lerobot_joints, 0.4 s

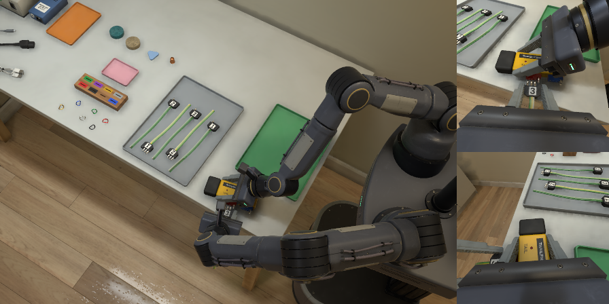R joints -35 79 7 79 70 -44 122, 572 159 22, 74 5 -67, 8 -100 1, 56. L joints 29 57 7 78 25 57 53, 533 228 25, 6 -74 -67, -100 -9 1, 34. Torso joints 510. Camera 383 729 1358, 15 -46 -88, -93 -37 4
{"right_j1.pos": -35.1, "right_j2.pos": 78.6, "right_j3.pos": 7.1, "right_j4.pos": 79.3, "right_j5.pos": 70.1, "right_j6.pos": -44.3, "right_j7.pos": 121.7, "right_grip.pos": 51, "left_j1.pos": 29.0, "left_j2.pos": 56.7, "left_j3.pos": 6.5, "left_j4.pos": 78.2, "left_j5.pos": 25.4, "left_j6.pos": 56.6, "left_j7.pos": 53.3, "left_grip.pos": 31, "t1.pos": 509.8}

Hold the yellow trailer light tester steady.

{"right_j1.pos": -35.0, "right_j2.pos": 78.8, "right_j3.pos": 7.3, "right_j4.pos": 79.2, "right_j5.pos": 70.0, "right_j6.pos": -44.2, "right_j7.pos": 121.9, "right_grip.pos": 42, "left_j1.pos": 28.2, "left_j2.pos": 56.7, "left_j3.pos": 6.7, "left_j4.pos": 79.0, "left_j5.pos": 25.7, "left_j6.pos": 55.5, "left_j7.pos": 53.6, "left_grip.pos": 0, "t1.pos": 509.9}
